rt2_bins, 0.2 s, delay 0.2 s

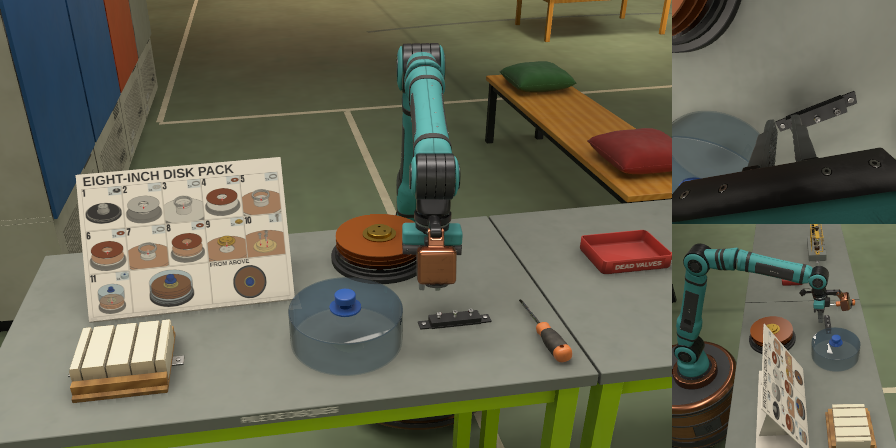R 789 88 74, 7 0 -100, -12 99 -1, 20. Base. Camera 1937 139 814, -87 -18 -47, -18 98 -3

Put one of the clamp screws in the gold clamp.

0 130 130 126 128 129 129 209 128 128 128
